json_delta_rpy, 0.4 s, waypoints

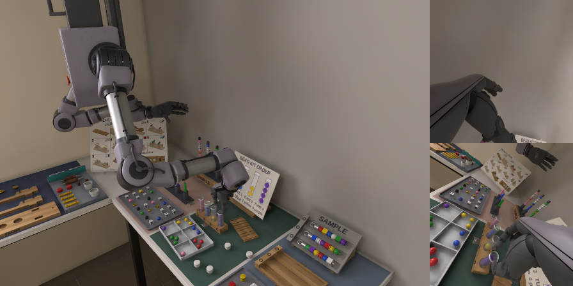R 328 -366 862, 0 0 -100, 8 100 0, 17, tips 15 24 124, 22 69 126, 5 43 72, -11 40 64, -27 38 58. L 344 107 1104, 40 -89 -22, -88 -30 -37, 96, tips 15 12 123, 26 -105 124, 5 -106 125, -16 -106 121, -40 -102 103. Base. Camera -98 -1221 1560, 39 82 -41, 90 -44 -3

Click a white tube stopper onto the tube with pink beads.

{"right": {"position": {"x": -6.4, "y": -6.4, "z": 5.0}, "rotation": {"roll": -0.1, "pitch": 0.1, "yaw": -0.3}, "grip": 0.18, "thumb": {"thumb_x": -0.2, "thumb_y": -0.1, "thumb_z": -0.1}, "index": {"index_x": 0.2, "index_y": 0.1, "index_z": 0.0}, "middle": {"middle_x": 0.0, "middle_y": 0.6, "middle_z": 1.5}, "ring": {"ring_x": -0.1, "ring_y": 0.5, "ring_z": 1.8}, "little": {"little_x": -0.1, "little_y": 0.2, "little_z": 1.3}}, "left": {"position": {"x": 0.5, "y": 0.0, "z": 0.3}, "thumb": {"thumb_x": 0.0, "thumb_y": -0.1, "thumb_z": 0.0}, "ring": {"ring_x": 0.0, "ring_y": -0.3, "ring_z": 0.3}}, "base": {"forward": 0.1, "left": 0.0, "turn_left": 0.0}}
